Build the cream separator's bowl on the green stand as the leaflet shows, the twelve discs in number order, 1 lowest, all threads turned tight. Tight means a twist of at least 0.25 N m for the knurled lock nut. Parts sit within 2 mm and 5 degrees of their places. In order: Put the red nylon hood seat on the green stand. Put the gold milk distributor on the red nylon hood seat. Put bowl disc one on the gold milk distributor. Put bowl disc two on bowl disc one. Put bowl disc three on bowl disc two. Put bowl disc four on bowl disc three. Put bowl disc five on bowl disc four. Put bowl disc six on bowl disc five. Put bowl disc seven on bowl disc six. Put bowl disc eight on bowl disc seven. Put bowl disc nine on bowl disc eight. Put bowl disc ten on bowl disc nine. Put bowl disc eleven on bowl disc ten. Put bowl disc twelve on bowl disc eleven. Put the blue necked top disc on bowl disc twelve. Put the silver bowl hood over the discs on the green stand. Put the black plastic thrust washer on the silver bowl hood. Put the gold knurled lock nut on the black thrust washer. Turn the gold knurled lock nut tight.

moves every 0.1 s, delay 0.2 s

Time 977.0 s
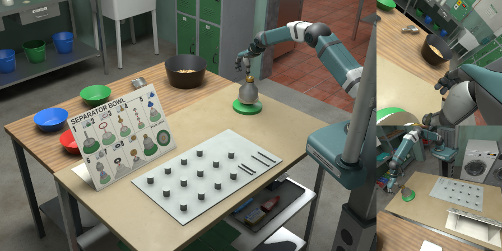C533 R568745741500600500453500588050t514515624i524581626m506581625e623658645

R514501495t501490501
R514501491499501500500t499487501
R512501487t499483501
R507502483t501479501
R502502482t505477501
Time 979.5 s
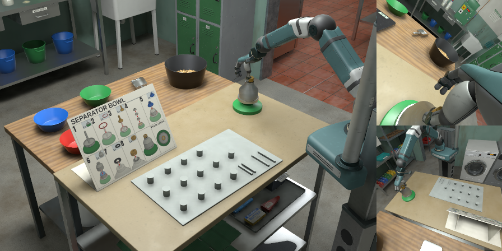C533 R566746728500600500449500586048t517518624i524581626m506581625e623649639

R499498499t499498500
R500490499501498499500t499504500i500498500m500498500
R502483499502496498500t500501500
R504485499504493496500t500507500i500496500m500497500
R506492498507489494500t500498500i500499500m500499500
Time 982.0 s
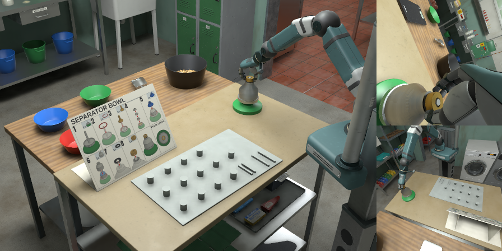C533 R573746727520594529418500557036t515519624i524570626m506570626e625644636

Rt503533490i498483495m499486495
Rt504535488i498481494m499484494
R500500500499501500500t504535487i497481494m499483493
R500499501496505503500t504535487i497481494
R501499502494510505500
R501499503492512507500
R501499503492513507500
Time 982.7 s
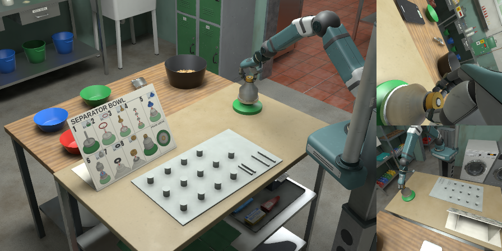C533 R574746726518596523422500563031t514523624i524568625m505569625e626645636

R502499503492514508500
R502499502493515508500
R502499502493515508500
R502499502494515509500
R502499501494515509500
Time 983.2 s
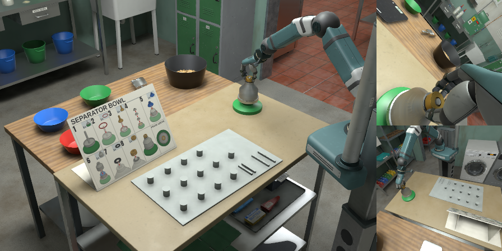C533 R574746727508600506441500580030t514523624i524568625m505569624e626646638

R502500501495515509500
R503500501495516510500
R503500501495516510500
R503500500496515510500
R503500500497515511500
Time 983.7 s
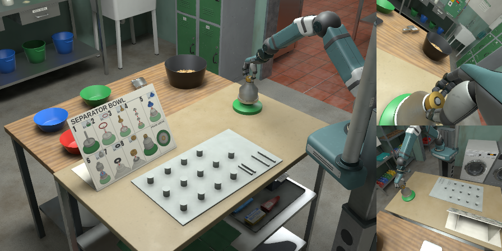C533 R574746727492600497463500593030t514523624i525568625m505569624e627646638

R503500500497514511500
R504500500498514511500t508535487i497481494m500484495
R504501500498513511500
R504501499499512510500
R503501499499508507500
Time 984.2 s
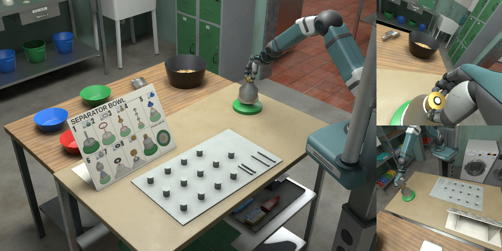C533 R574746727471596497490500599030t512523624i526568626m505570624e629644637

R502500500
Rt510534487i495480493m500483495
hold
hold
R501500500500500500500t511535487
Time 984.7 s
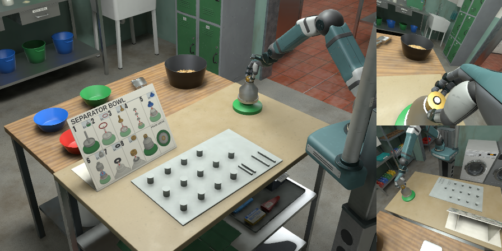C533 R574746727465594499496500600030t512523624i526568626m506570624e629644637

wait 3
Rt507522494i497487496m500489497
Rt501504500i499498500m500498500
Rt500498500i500502500m500502500
Rt500497500i500504500m500504500
Rt501493499i500510499m500508500
Rt502493500i499509499m500509501
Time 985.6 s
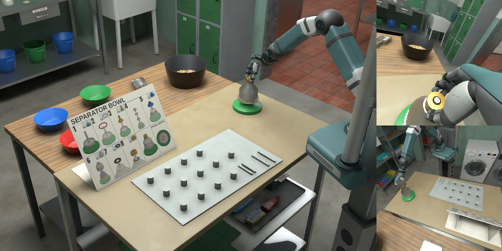C533 R574746727465594498496500600034t512521624i525570626m506571625e629644637

Rt502496500i499506499m500504501
Rt502500501i499501500m500499501
Ri499499500
Ri499498500
hold
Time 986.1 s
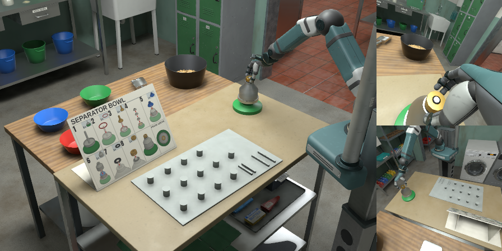C533 R574746727465594499496500600047t515516625i524578625m506577626e629644637

Rm501500500
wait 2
R500500500501497498500t500499500i500501500m500501500
R500500500501494495500
R499500500502491493500
R498500500503488491500
R498499500503487490500
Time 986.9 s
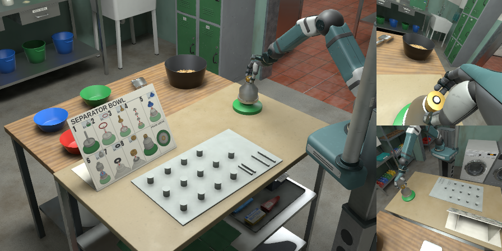C533 R574746727470595498490499600047t515516625i524578625m507578626e629644637

R498499500503486489500
R498500499503486489500
R498500499503486490500
R498500499504486490500
R498500499505486491500
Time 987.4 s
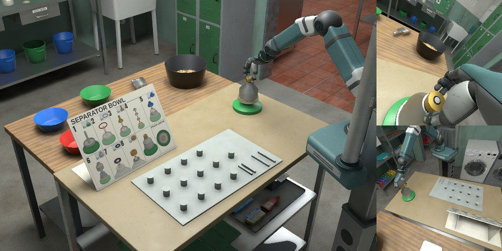C533 R574746727487599498468498595047t515515625i524578625m507578626e628645638

R498499499505486491500
R498499499505486491500
R498500499506486492500
R499501498507486492500
R499500498507486492500
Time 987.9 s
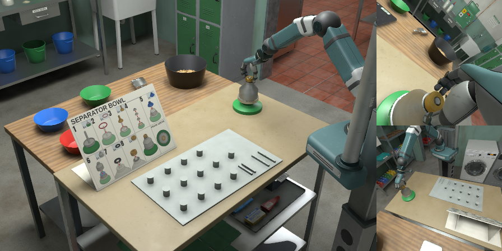C533 R574746727505600506444498583047t515515625i524578625m507578626e627645637

R499500498507486492500
R499501498507487492500
R499501498507488493500
R499500499505490494500
R499500500504493496500
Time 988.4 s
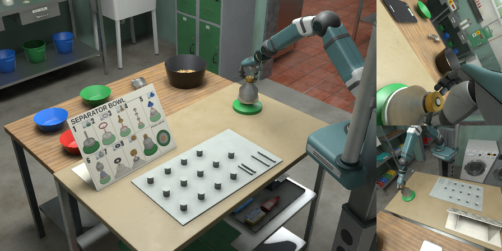C533 R574746727516596521424498565047t515515625i524578625m507578626e626645636

R500500500502497498500
hold
hold
R500500499500500500500
Rt500506500i500495500m500494500
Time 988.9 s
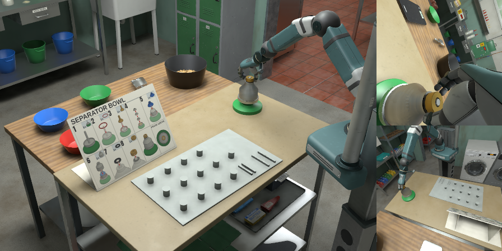C533 R574746727520594529418500557047t515515625i524578625m507578626e625644636

R500500500
Ri500495500m500494500
Rt500505500i500495500m500494500
Rt500500499i500495500m500494500
Ri500495500m500499499
Rt500502499i500501500m500498499
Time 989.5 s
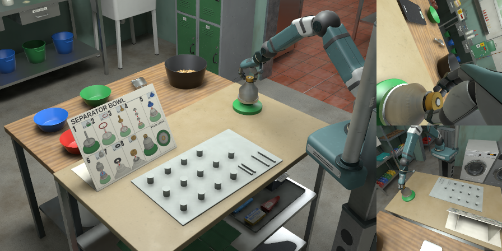C533 R574746726520594529418500557036t515521625i524572625m507572626e625644636

Rt501516497i499495499m500492497
Rt503529492i499489497m499486495
Rt504537487i498483495m499481493
Ri498483495
R500499501497505502500
R500499502493510505500t503532489i498485496m499482493
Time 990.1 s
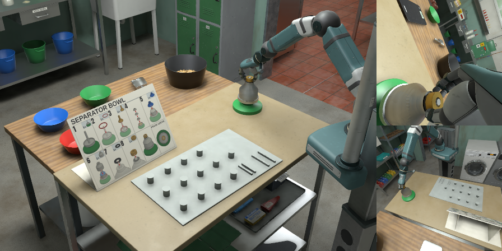C533 R574746726520594529418500557031t515523624i524569625m506570625e625644636

R501499502492512506500t503527492i499488497m499485495
R502499503492513507500t505531490i498488496m499484494
R502499503493514507500t507535488i498486496m499482493
R503499503493514508500t508536486i498486495m499481492
R503499503493515508500t510537487m499481493
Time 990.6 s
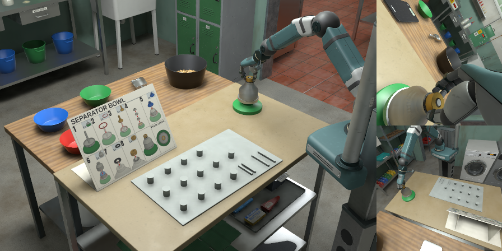C533 R573746726515598516428500569031t512522624i524567625m506570625e626645637

R503499502493515508500
R504499502494515509500t513536487i497487496
R504499502495515509500
R504499502495515509500t515536487
R504499502495515510500
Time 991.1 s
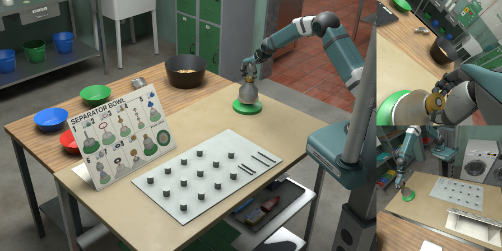C533 R573746727503600502448500585029t508523624i525566625m506570625e626646638

R505500501496516510500t517536486
R505500501496515510500
R505500501497515510500t518536487i496485495
R505500501497514510500
R505500501498509507500t520535486m499479492
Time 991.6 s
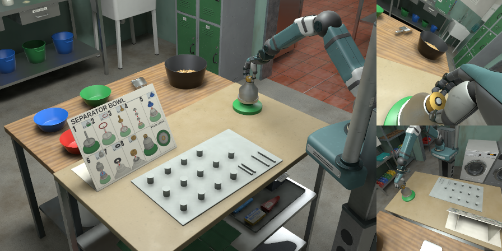C533 R573746727485599496472500596029t507524623i525567625m506571625e627645638

hold
hold
Rt521535486i496483494
hold
Rt522536486
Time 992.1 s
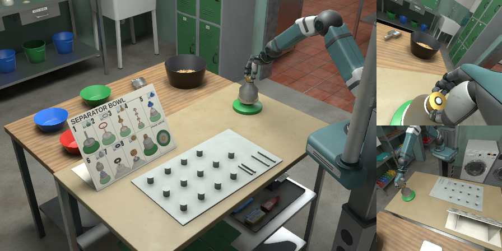C533 R573746727476597496483500599029t507525623i525567625m505571625e628644637

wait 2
Rt513519496i498491498m500489497
Rt499500500i500499500m500499500
Rt500498500i500502500m500502500
Rt500496500i500504500m500504500
Rt503490500i499509500m500509500
R502500501t506491500i499509499
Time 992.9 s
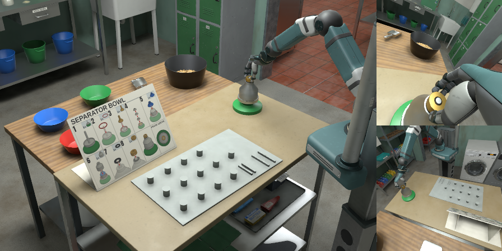C533 R574746727475597496484500599034t507522624i525570626m505573626e628644637

Rt506496500i499506499m501502499
R500500500500500500500i499501500m501497500
Rt502502501
Rt501502501
Rt501501501i500499500
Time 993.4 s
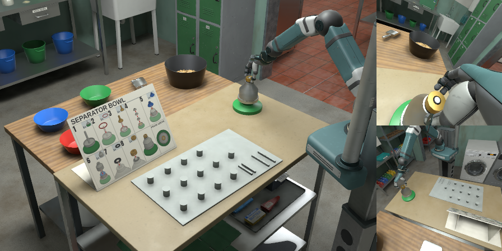C533 R574746727475597496484500599048t514515624i524578625m506578625e628644638

hold
Rt501500500
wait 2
R500488500t500489500i500512500m500512500
R501475499t500477500i500524500m500524500
R503464495501496497500t500473499i500523500m500527500
R504460490502491494500
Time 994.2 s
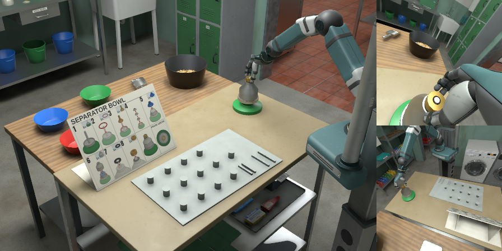C533 R574743727475597496484500599056t515511625i524583626m506583626e629642636

R505461487503488491500i500507498
R507466484503486490500
R507471484503486490500i500503499
R507473484503486490500
R505478488502489492500t502499501
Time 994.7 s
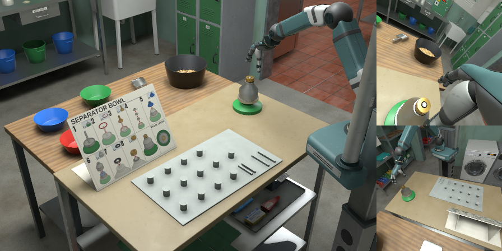C533 R578724721489599498466499594096t515488623i524602625m506606626e634632625

R503485491501492495500
R501493496501496497500t501499500
Rt499499500
R500500500
hold
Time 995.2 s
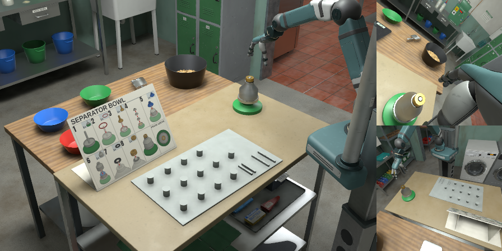C533 R580715716500600500452500588096t517487623i524606624m506606626e636628621

hold
hold
hold
hold
hold
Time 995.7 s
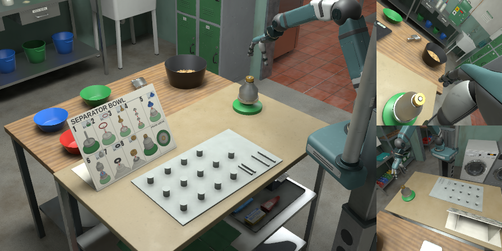C533 R580715716500600500452500588096t516487623i524606624m506606626e636628621

hold
hold
hold
hold
hold
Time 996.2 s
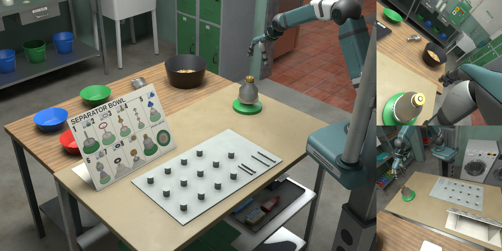C533 R580715716500600500452500588096t516487623i524606624m506606626e636628621

done
